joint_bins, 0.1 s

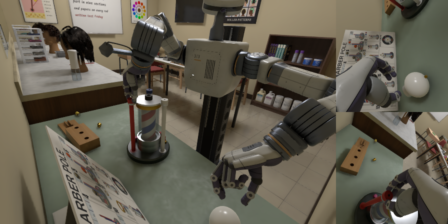R joints 117 -19 -137 38 130 -115 148, 587 -7 249, 0 -1 -100, -34 -94 1, 15, tips 14 31 124, 24 63 126, 6 60 124, -10 43 56, -22 42 51. L joints 78 68 -76 84 108 -56 -70, 619 391 135, 36 13 -92, -33 94 1, 33, tips 15 -23 124, 23 -71 125, 6 -71 125, -10 -40 66, -21 -39 59. Torso joints 575. Base. Camera 932 446 470, -69 -58 -44, -66 75 5

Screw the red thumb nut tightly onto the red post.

128 128 128 128 128 128 128 3 122 117 132 129 136 131 129 130 129 128 128 128 128 128 128 128 128 128 128 128 128 128 89 128 128 128 128 128 128 128 128 128 128 128 128 128 128 128 128 128 128 128
